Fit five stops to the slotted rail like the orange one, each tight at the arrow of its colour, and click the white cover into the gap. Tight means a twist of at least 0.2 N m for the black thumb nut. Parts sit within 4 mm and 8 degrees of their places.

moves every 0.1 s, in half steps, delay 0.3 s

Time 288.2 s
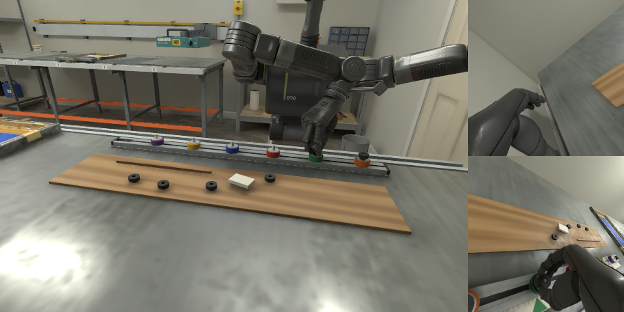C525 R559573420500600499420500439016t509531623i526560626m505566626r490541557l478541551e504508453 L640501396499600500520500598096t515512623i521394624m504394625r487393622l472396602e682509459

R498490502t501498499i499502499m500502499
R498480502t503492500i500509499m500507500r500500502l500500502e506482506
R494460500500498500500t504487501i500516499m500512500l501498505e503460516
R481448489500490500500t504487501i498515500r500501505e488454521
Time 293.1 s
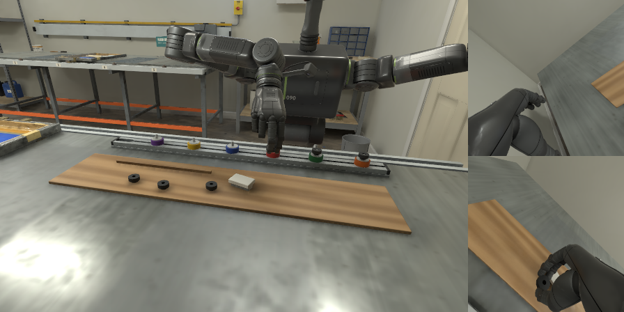C525 R524563403500600500503500400018t515527624i525559626m506562625r490542556l479541551e457511474 L640501396499600500520500598096t515512623i521394624m504394625r487393622l472396602e682510459

R506498548502462498500
R506498548502462500500
R506500546500464500500
R506502546500464500500
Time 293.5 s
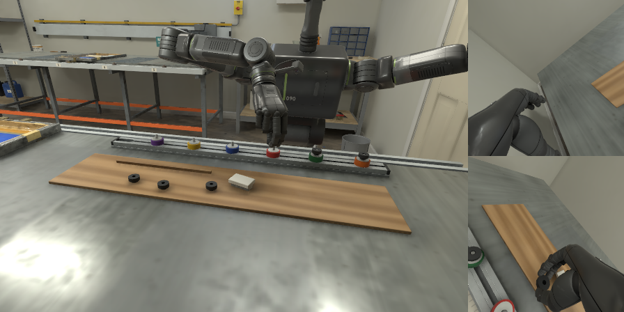C525 R526563413500600499529499404018t515527624i525559626m506562625r490543556l478542551e451513480 L640501396499600500520500598096t515512623i521394624m504394625r487393622l472396602e682510459

R503510540500470500500
R502520526500480500500
R501520512502490500500
R500510506
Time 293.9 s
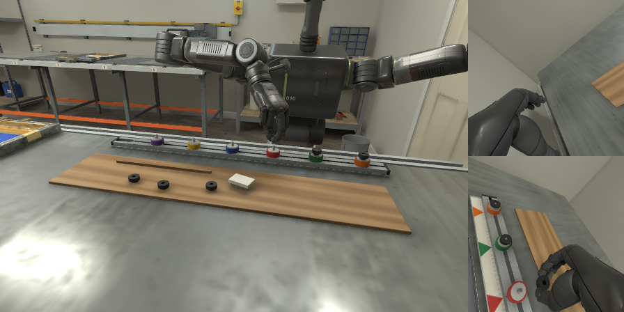C525 R527564422500600499553500415018t515527624i525559626m506562625r490543556l478542551e446516485 L640501396499600500520500598096t515512623i521394624m504394625r487393622l472396602e682510459

hold
hold
hold
R502500504e498494502
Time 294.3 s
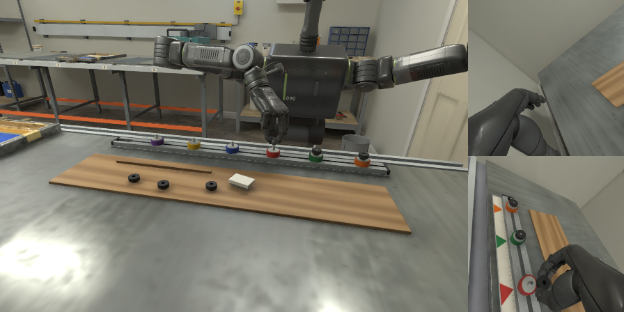C525 R527567424500600500559500419018t515527624i525559626m506562625r490543556l478542551e446518485 L640501396499600500520500598096t515512623i521394624m504394625r487393622l472396602e682510458

R505502508
R507504510
R507504510498500498500
R507504510
R503506508
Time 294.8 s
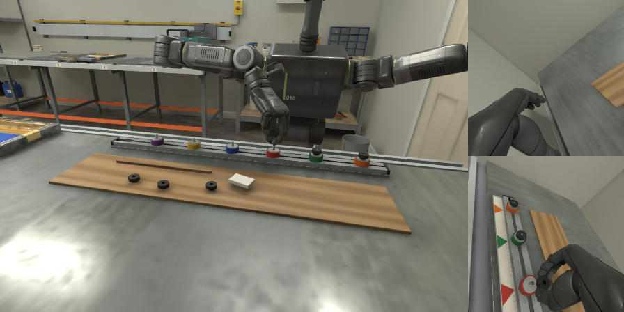C525 R528568425500600500558500419018t515527624i525559626m506562625r490543556l478542551e446517485 L640501396500600500520500598096t515512623i521394624m504394625r487393622l472396602e682510459

R502508506500500500500
R502510506
R502510506
R500510504
